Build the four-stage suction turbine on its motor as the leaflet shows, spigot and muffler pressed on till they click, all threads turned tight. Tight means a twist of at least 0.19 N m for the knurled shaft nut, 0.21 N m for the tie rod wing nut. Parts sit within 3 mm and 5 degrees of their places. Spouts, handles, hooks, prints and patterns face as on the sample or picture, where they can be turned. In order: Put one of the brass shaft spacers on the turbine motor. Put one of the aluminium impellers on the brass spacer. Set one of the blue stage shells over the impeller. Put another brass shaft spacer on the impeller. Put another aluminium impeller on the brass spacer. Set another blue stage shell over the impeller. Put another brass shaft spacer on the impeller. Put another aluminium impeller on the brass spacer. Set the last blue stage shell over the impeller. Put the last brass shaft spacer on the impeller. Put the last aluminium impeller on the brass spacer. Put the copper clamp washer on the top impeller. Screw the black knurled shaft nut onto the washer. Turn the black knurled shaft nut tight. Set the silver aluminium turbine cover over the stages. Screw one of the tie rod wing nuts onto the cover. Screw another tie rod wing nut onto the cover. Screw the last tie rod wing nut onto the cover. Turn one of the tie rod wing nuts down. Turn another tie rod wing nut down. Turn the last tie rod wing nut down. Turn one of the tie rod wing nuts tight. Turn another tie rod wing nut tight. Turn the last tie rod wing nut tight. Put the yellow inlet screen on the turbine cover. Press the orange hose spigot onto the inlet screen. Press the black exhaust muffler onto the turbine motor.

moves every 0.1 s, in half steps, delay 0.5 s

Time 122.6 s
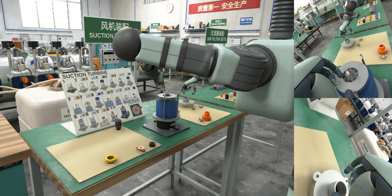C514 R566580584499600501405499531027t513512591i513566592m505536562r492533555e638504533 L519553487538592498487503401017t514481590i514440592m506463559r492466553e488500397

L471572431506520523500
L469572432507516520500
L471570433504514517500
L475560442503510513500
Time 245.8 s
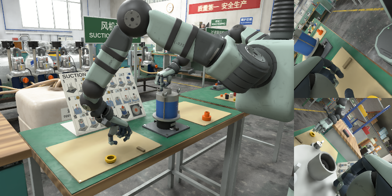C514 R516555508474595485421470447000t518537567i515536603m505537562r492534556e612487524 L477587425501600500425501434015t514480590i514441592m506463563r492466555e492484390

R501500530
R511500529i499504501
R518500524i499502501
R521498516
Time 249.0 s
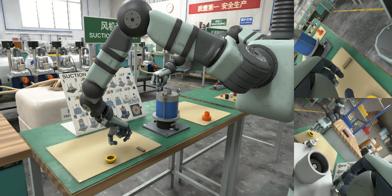C514 R511555508475595484421470446000t518537567i515537603m505537562r492534556e607489523 L477587425501600500425501434015t514480590i514441592m506463563r492466555e492484390

R495486509i498510502
R498472507i498510502
R505456506501506502500
R516448507501510502500
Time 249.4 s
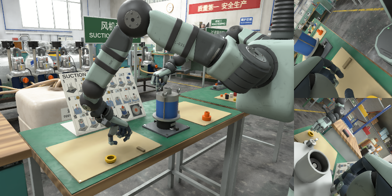C514 R511555508475595484421470446000t518537567i515538604m505537562r492534556e607489523 L477587425501600500425501434015t514480590i514441592m506463563r492466555e492484390

R538456499498518501500i500499500
R556466495498528501500i501496499e567468509
R565480493500536500500i501495499e573472510
R563490494501538502500
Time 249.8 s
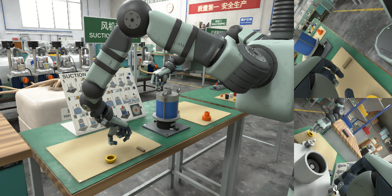C514 R511553508475595484421470447000t518537567i514542605m505537562r492534556e608488522 L477588425501600500425501434015t514480590i514441592m506463563r492466555e492484390

R560500494500538500500
R560504494500538500500i500499500
R560512494500536500500
R557522494500532500500
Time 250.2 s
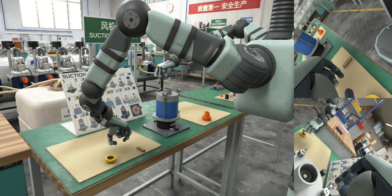C514 R517545509472595487415469457000t518537567i514544606m505537562r492534556e618481523 L477588425501600500425501434015t514480590i514441592m506463563r492466555e492484390

R543536495500522500500
R527544498502514499500
R513542500
R503530500
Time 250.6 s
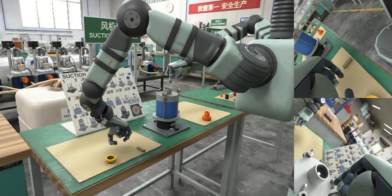C514 R529544508470595495407469482000t518537567i515540605m505537562r492534556e631476524 L477587425501600500425501434015t514480590i514441592m506463563r492466555e492484390

R502516499
hold
hold
hold
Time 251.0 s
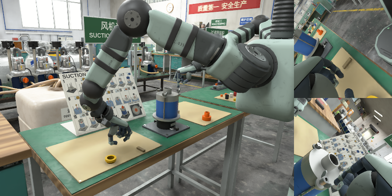C514 R538551507469595501405469499000t518537567i515540605m505537562r492534556e637477524 L477587425501600500425501434015t514480590i514441592m506463563r492466555e492484390

R510498497
R518498493
R520500486
R516500482
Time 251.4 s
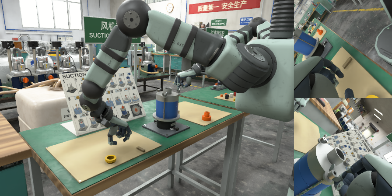C514 R538555508470595501405470499000t518537567i514541605m505537562r492534556e635479525 L477588425501600500425501434015t514480590i514441592m506463563r492466555e492484390

R508498475
R500498472i500497499
R492498468i501496499
R483498470
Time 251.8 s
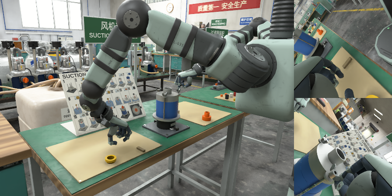C514 R539555507470595501405470499000t518537567i514543605m505537562r492534556e636479525 L477588425501600500425501434015t514480590i514441592m506463563r492466555e492484390

R476498481
R474498491498500501500
R477498501
R482498510i499502501
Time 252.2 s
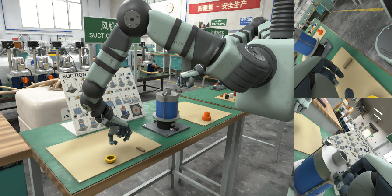C514 R541555504470595502405470500000t518537567i514540605m505537562r492534556e636478525 L477587426501600500425500434015t514480590i514441592m506463563r492466555e492484390

R488498517
R495500522i499503501
R506500526i499504501
R515500527i499505502
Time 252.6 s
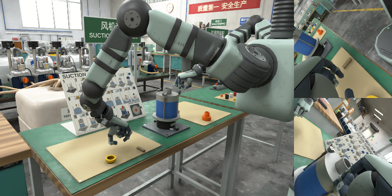C514 R537555500470595501405470499000t518537567i515536603m505537562r492534556e630477524 L477587425501600500425501434015t514480590i514441592m506463563r492466555e492484390

R522500526i499504501
R525500521
R529500510
R530500501e524508504
